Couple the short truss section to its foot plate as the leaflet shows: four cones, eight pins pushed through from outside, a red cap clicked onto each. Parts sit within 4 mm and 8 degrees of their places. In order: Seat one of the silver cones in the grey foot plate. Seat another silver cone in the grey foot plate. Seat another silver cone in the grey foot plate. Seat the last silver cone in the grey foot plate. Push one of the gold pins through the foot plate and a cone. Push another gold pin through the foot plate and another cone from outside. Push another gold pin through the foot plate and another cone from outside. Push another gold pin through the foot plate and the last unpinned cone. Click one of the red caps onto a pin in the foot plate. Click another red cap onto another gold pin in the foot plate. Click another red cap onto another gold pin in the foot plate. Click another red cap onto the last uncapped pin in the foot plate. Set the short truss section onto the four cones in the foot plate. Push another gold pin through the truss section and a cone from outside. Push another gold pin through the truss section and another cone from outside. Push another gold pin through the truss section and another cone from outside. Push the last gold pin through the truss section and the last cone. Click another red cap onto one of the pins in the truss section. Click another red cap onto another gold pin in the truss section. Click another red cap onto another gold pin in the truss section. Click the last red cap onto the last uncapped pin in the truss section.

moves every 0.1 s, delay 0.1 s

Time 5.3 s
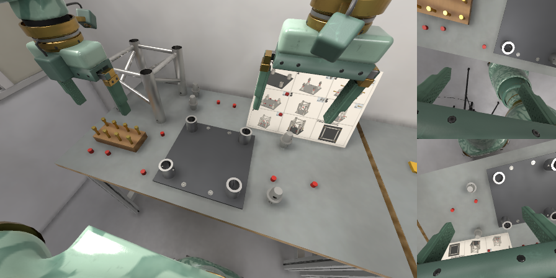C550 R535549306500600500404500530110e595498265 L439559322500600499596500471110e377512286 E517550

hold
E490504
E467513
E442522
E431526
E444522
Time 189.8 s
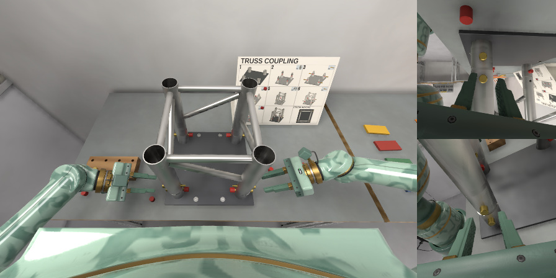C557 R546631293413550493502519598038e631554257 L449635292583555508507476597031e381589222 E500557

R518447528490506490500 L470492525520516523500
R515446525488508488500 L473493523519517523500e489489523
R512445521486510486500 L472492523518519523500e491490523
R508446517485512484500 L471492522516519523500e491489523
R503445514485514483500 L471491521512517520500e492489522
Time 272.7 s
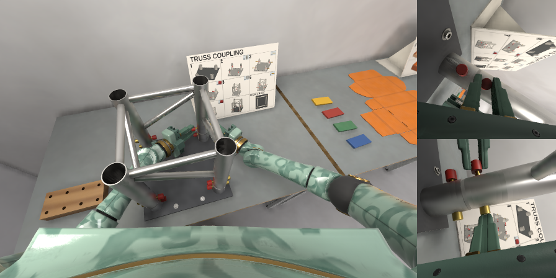C557 R502637358430500571500400500000e583598274 L482638351565520573490406534017e422612245 E500557

hold
hold
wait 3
L498500500
hold
hold
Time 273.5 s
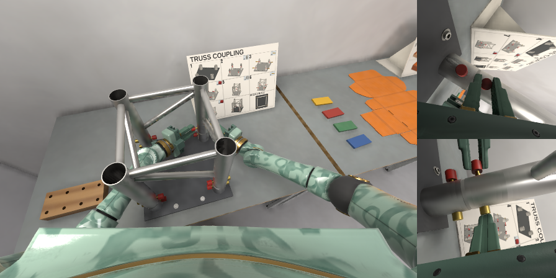C557 R502637358430500571500400500000e583598274 L482638351565520573491406534017e422612245 E500557

hold
R494499498 L502499500
R492499499 L504499501
R492499499 L506500502
L506500502
L508500503
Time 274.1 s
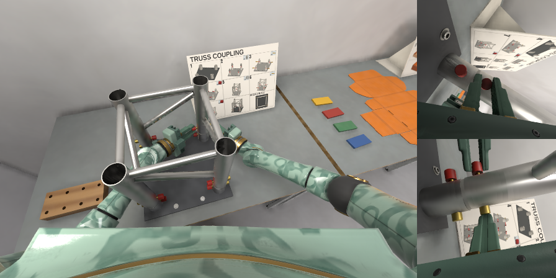C557 R502637359430500572500400500000e583598274 L483638352565520574491406533017e423612246 E500557

L510500503
hold
R492499497500498501500 L509500502
R496499496 L504500501
R500499496 L501499499
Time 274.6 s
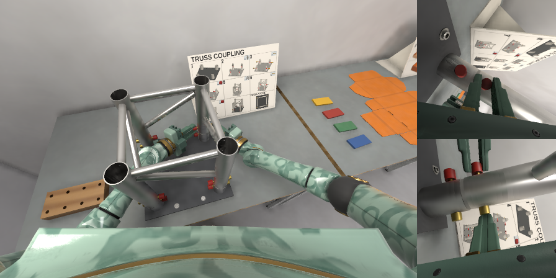C557 R503637359431500572500400500000e584599274 L484638353565520574491406533017e424612247 E500557

R504499499 L498499497
R508499501 L497499496
L496499497
hold
R501499499
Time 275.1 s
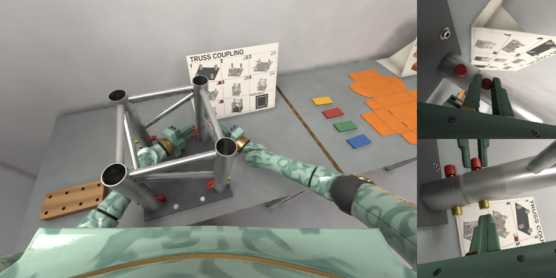C557 R504637358429500571500400500000e585598274 L483638351565520573491406534017e422612245 E500557

hold
hold
R499499499
R498498499
R497498499
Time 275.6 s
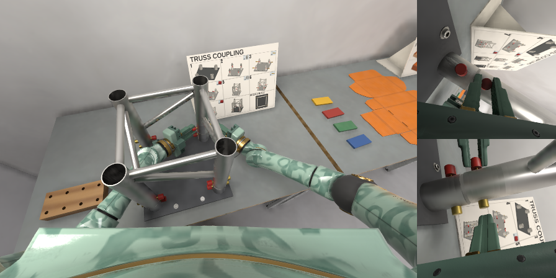C557 R504636358429500571500400500000e585597274 L483638351565520573491406534017e422612245 E500557

hold
hold
hold
L496499498500500500514
hold
hold
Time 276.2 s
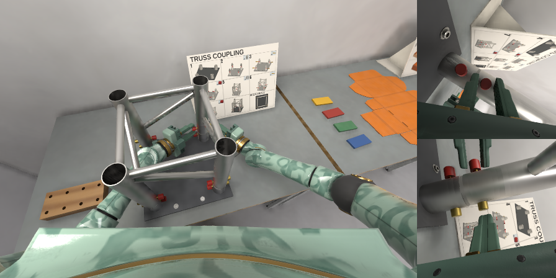C557 R504636358429500571500400500000e585598274 L482638351565520573491406534031e421612245 E500557

hold
R504500501500500500540 L497500499
R512500503500500500540 L490500496
R525499503500500500540 L483503490
R540498502499501500520 L482508482501502500500
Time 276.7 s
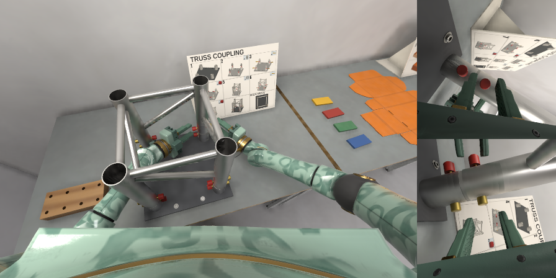C557 R509636359429500571500400500056e588596274 L478639349565520573491406534031e419612243 E500557

R549497501 L481511476501505500500
R548498499500500500500 L479511473500506500500
R538499498501499500500 L474508474500506500500
R525501499 L470503476500506500500
R514501499 L467499478500506500500
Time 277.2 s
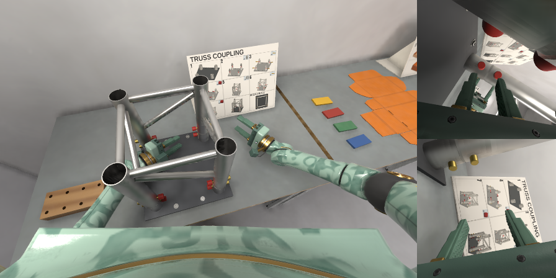C557 R530636359429500571500400500060e600589273 L465643336572520566494406534031e412610232 E500557

R506501500 L466497479500506500500
R501500500 L466496479501506500500
L466496480501506500500
L466496480500506500500
L466496480500506500500
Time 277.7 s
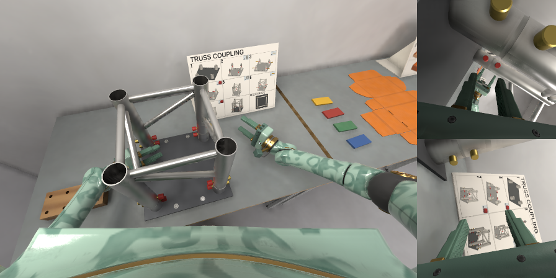C557 R532636359429500571500400500060e600589273 L445641324579520558498406535031e400604225 E500557

L466496480500506500500
L467497480500506500500
L468496481500505501529
L470495484501505503500
L471495488501505510500
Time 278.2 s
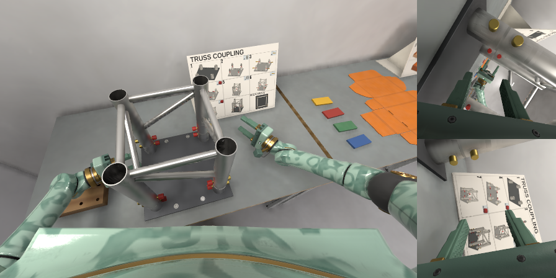C557 R532636359429500571500400500060e600589273 L428639314584523550505406534060e390597222 E500557

L470493494502507521500
L468492499502509529500
L467493502502510534500
L467495502502509534500
L467495502502508530500
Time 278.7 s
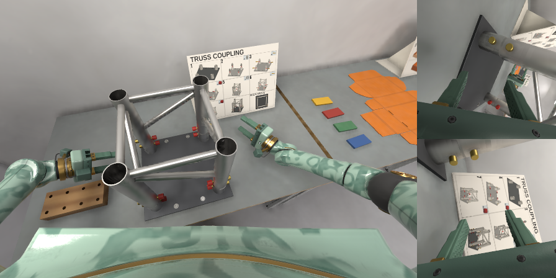C557 R532636359429500571500400500060e600589273 L412636314569560540554420526060e374580223 E500557

L471496500501506522500
L478497500500504512500
L486499499
hold
L499500499500500500500
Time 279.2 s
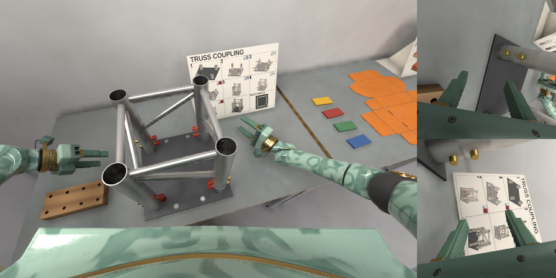C557 R532636359429500571500400500060e600589273 L402634314558573536571433522060e369572225 E500557

hold
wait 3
R502500500
L501500500
R501500501
hold
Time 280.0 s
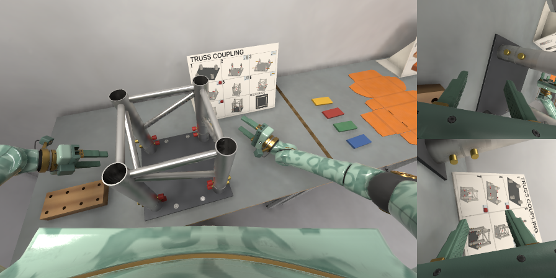C557 R532636359429500571500400500060e600589273 L402635314558573536571433521060e369572225 E500557

hold
hold
hold
hold
hold
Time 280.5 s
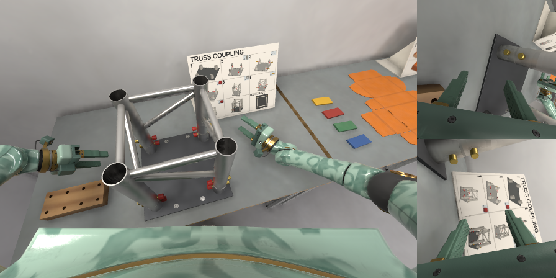C557 R532636359429500571500400500060e600589273 L402635314558573536571433521060e369572225 E500557

hold
hold
hold
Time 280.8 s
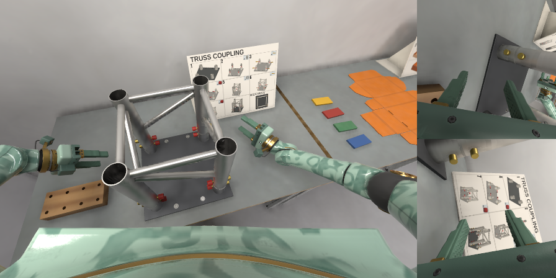C557 R532636359429500571500400500060e600589273 L402635314558573536571433522060e369572225 E500557

hold
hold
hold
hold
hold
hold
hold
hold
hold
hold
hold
R500500499
done
